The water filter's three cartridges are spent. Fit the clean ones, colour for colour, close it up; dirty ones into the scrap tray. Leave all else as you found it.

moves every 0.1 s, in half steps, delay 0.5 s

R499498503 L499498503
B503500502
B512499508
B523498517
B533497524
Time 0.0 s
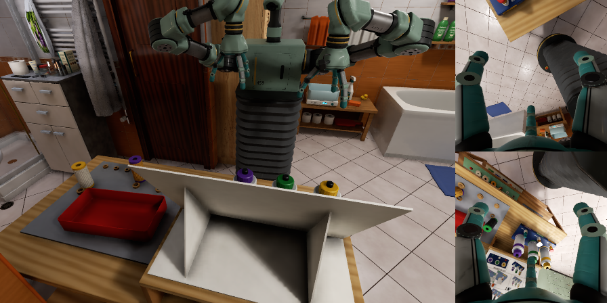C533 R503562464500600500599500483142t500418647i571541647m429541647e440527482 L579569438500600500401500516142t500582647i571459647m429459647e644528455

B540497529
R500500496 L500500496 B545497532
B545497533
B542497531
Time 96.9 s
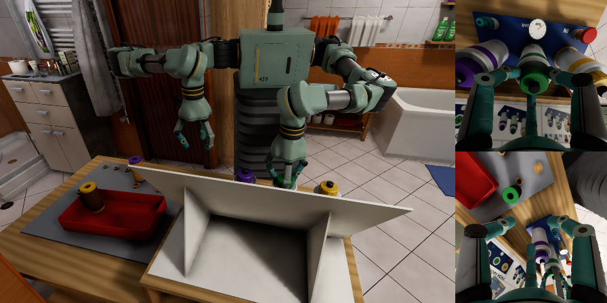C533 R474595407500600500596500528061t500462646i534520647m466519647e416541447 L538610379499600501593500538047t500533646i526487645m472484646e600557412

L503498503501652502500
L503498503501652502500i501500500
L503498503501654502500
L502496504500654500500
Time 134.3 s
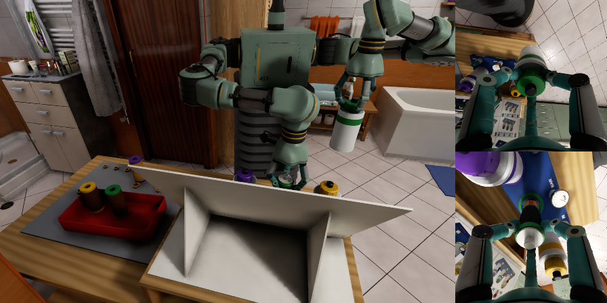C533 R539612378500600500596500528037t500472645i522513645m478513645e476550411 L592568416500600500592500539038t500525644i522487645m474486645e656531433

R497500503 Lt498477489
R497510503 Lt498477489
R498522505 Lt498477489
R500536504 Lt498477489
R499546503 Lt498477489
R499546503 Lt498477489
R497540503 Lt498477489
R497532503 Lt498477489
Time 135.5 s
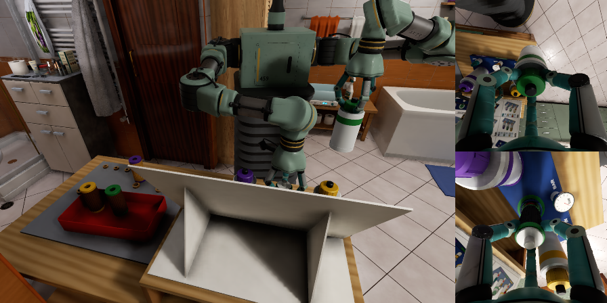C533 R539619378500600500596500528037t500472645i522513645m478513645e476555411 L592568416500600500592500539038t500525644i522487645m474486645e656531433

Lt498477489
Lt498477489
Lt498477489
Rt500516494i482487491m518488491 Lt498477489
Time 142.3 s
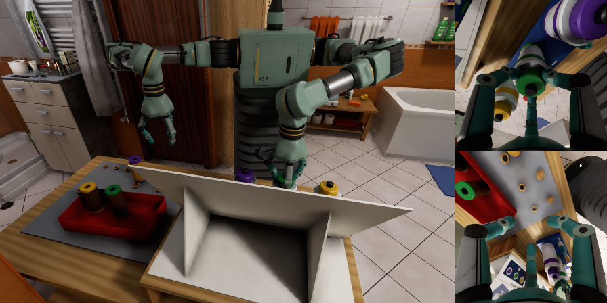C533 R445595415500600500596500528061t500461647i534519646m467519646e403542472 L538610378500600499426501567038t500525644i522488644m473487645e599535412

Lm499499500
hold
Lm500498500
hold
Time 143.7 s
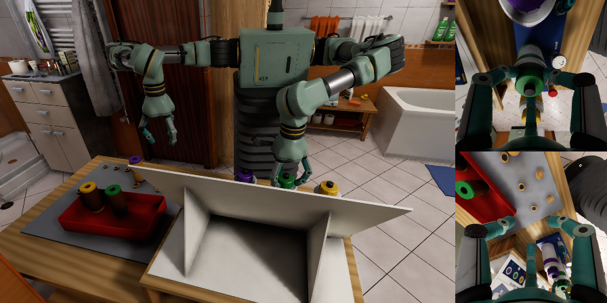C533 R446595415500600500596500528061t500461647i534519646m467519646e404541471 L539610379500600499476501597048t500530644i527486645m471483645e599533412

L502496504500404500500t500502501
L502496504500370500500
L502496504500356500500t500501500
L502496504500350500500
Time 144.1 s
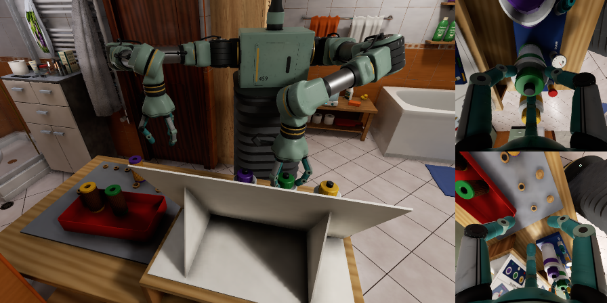C533 R446595415500600500596500528061t500461647i534519646m467519646e404541471 L539610379500600499476501597054t500534646i531483646m469482646e599533412

L501494502498348501500
L503496501498346501500
L503496501500346500500
L502498504500346500500e497528497
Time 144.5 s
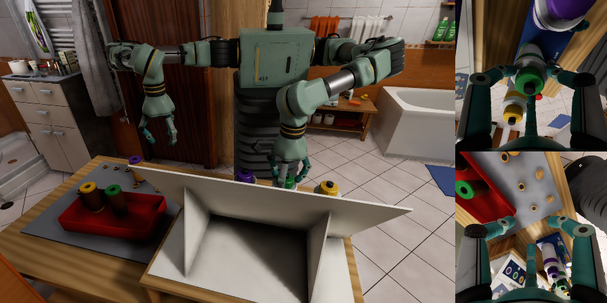C533 R446595415500600500596500528061t500461647i534519646m467519646e404542471 L539610379500600499432501574057t500536647i531482646m468481647e599534412

L502498504500346500500
L502498504499346498500
L503498501499348498500
L501496502500348500500
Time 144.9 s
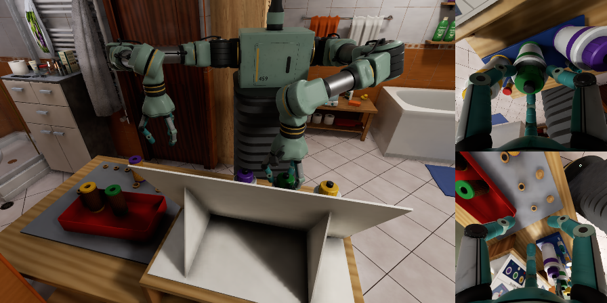C533 R446595415500600500596500528061t500461647i534519646m467519646e404541471 L539609379500600499400500500057t500537647i532482646m468481647e600536412

L502496504500348500500
L502498504498346501500
L503498503499346498500
L503498501499346498500
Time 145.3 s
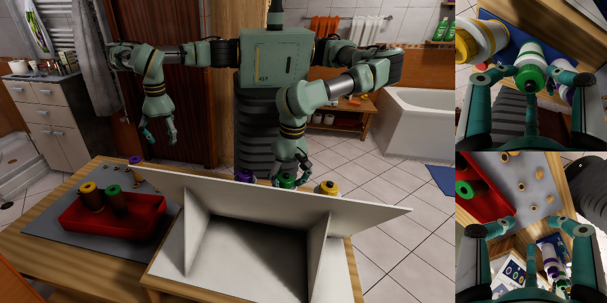C533 R446595415500600500596500528061t500461647i534519646m467519646e404542471 L539609379501600500433501426057t500537647i532482646m468481647e600540412

L501498502500346500500
Re502498495 L501498502500346500500e496536500
L502496504500346500500
L502498504500346500500
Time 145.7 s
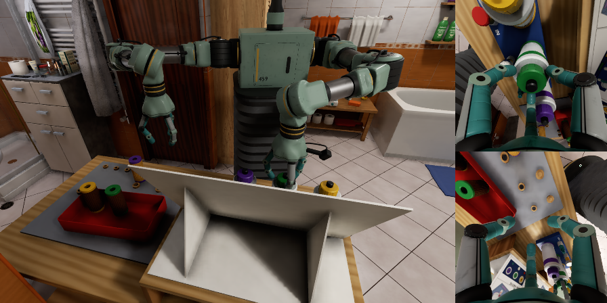C533 R446595415500600500596500528061t500461647i534519646m467519646e404542471 L538609379500600501510501401057t500537647i532482646m468481647e600543411

L502498504500346500500t500495500i496502500m505503500
L502498504500348500500
L503496503499358498500t500495500
L503498503499398498500t500499500i496502500m505503500
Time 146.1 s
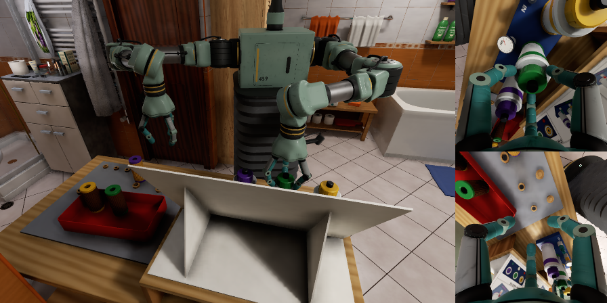C533 R446595415500600500596500528061t500461647i534519646m467519646e404542471 L538609379500600501581501441057t500537647i532482646m468481647e601547411

Lt500501500i496502500m505503500
L501498502500476500500m504502500
L502498504500502500500t500495499i496502499m506504498
L502498504500548500500t500481494i482511492m521512490
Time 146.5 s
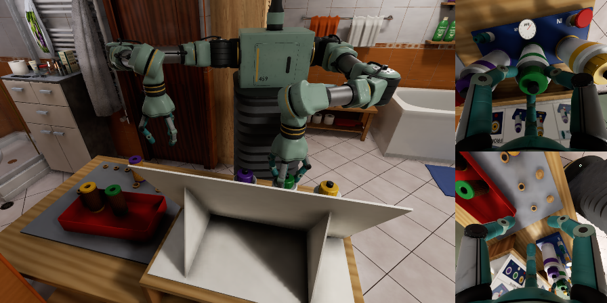C533 R446595415500600500596500528061t500461647i534519646m467519646e404541471 L538609379499600501598501520050t500533647i529484646m472484647e601552411

L502498504500596500500t500469486i468519479m535521477
L502496504501630502500t500465480i462523470m542524467
L502496504501646502500t500468482i465521473m539523470
L502496504501650502500t500470484i467520476m536522473
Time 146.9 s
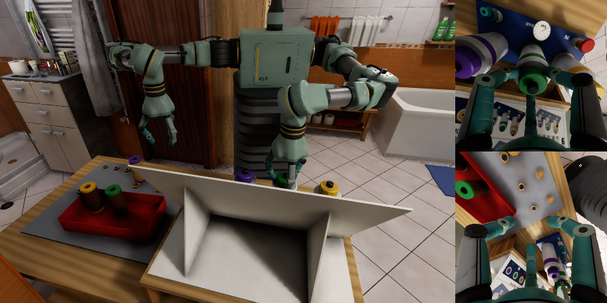C533 R446595415500600500596500528061t500461647i534519646m467519646e404541471 L538609378500600500585500552045t500533647i525486646m475485647e601554412

L501496502501652502500t500471485i468520477m535522475
L501496502501654502500e493478499
L501496502501654502500t500470484i466520476m535522474
L498496501499654503500t500469484i466520475m536523473
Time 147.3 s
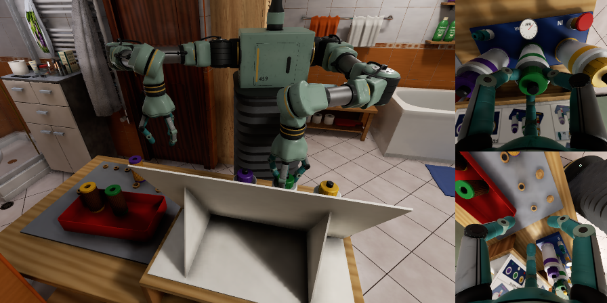C533 R446595415500600500596500528061t500461647i534519646m467519646e404541471 L538610379500600501600500506038t500528646i522487645m477486646e601552411

L498496501501654502500
L496496502501654502500
L496496502500654500500
L497496503501654502500
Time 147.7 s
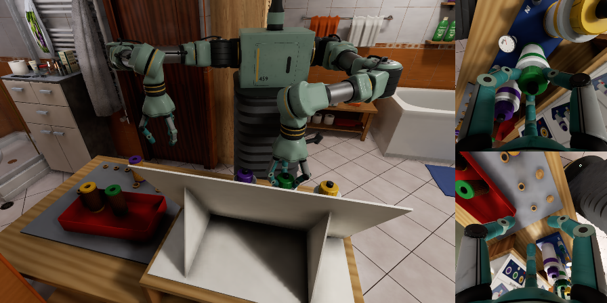C533 R446595415500600500596500528061t500461647i534519646m467519646e404541471 L539610379501600501572500431038t500529646i522487645m478485646e601547411

L497494503501654502500
L495494504501654502500i464520474m534525473
L495496504501654502500
L496496506501656502500
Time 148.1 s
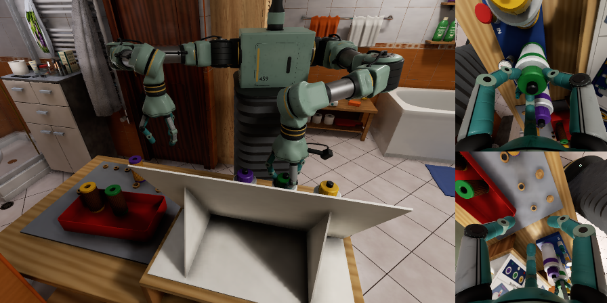C533 R446595415500600500596500528061t500461647i534519646m467519646e404541471 L539610379501600501497501400038t500528645i523487645m478485646e600543411

L496494506501656502500
L496494506501656502500i463521473m535526472
L497494508500654500500
L497496508500654500500
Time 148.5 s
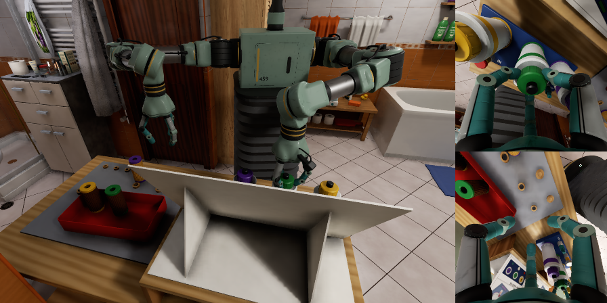C533 R446595415500600500596500528061t500461647i534519646m467519646e404541471 L539610378501600500424501435038t500528645i523486645m478484646e600539412

R502496504 L497496508500654500500t500478490i472516484m527519483e491498500
L497496508503654501500t500493498i491505497m509506497
L497496508503644501500t500501500i501500500m500499500
L500496509502604499500t500502500i502500500m499499500
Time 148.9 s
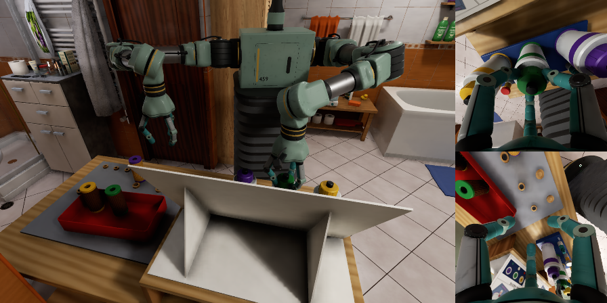C533 R446595415500600500596500528061t500461647i534519646m467519646e404541471 L539610378500600499401501514038t500528645i522486645m478484646e599536412

Lt500504500i503500500m498499500
L501498506500524500500t500505500i504499500m497499499
L502498504501498502500t500505500i506498500m494499499
L503498501501452502500t500504501m493499500
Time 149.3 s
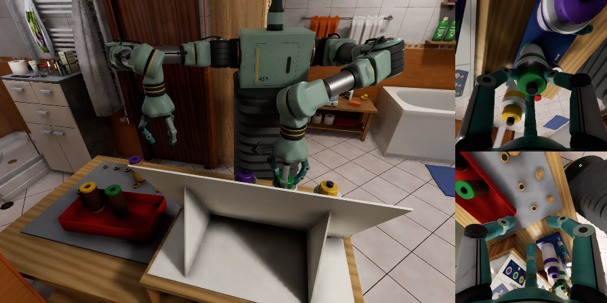C533 R446595415500600500596500528061t500461647i534519646m467519646e404541471 L539610378500600499444501583040t500528645i523485646m477484646e599535412

L503498501500404500500t500503501m495500500
L503498503500370500500i502499501
L503496503499354498500
L503496503499350498500t500501500
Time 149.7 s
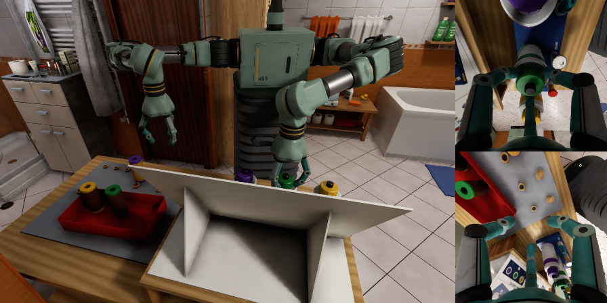C533 R445595415500600500596500528061t500461647i534519646m467519646e404541471 L538610379500600499475501597049t500533645i527484646m473481646e599534412

L502496504497348499500m501500500
L502498504498348501500
L502498504498346501500
L503498503500346500500e497524497
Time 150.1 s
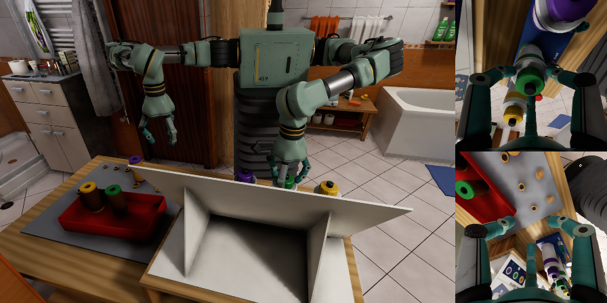C533 R446595415500600500596500528061t500461647i534519646m467519646e404541471 L538610379500600500433500574057t500536646i531481646m467481646e599535412

L503498501500346500500
L503498501500346500500
L502496504500346500500
L502498504499346498500
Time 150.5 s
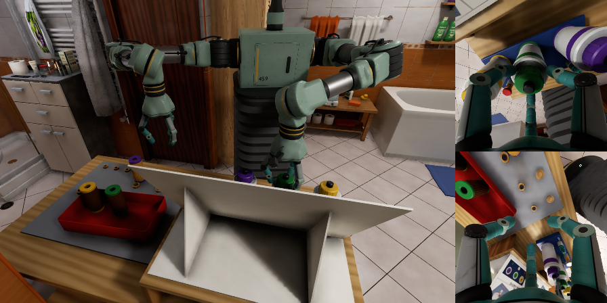C533 R446595415500600500596500528061t500461647i534519646m467519646e404541471 L538610379501600500400501500058t500537646i532481647m468481646e599536412

L503496503499346498500e497526499
L503498503499346498500
L503498503500346500500
L501498502498346501500
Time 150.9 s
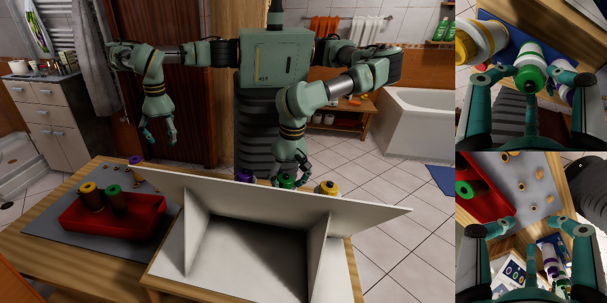C533 R446595415500600500596500528061t500461647i534519646m467519646e404541471 L538610378501600500433500426058t500537646i532481647m468481646e600539412

L501498502500348500500
L502498504500348500500
L502496504500346500500
L502498504500346500500e496538502
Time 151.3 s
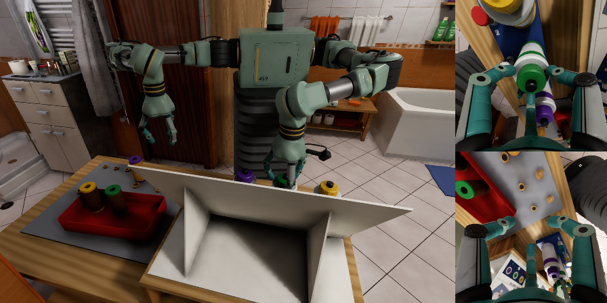C533 R446595415500600500596500528061t500461647i534519646m467519646e404541471 L538610379501600501511501401058t500537646i532481647m468481646e600543411

L503496503499346498500t500496500i495503499m504503500
L503498503500346500500t500490500i495503499m508505500
L503498503499358498500t500493500i496503500m505503500
L502498504500398500500i496502500m504502500
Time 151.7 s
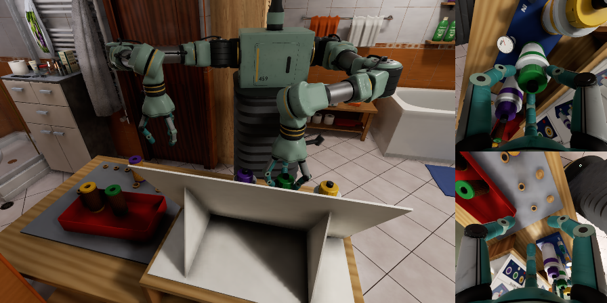C533 R446595415500600500596500528061t500461647i534519646m467519646e404541471 L538610379500600501581501441058t500537646i532481647m468481646e601547411

Lt500502500i497502500m503502500
L502496504500476500500t500499500i500501500m500501500
L502498504t500483494i482511492m518513491
Lt500469486i467519479m534521478
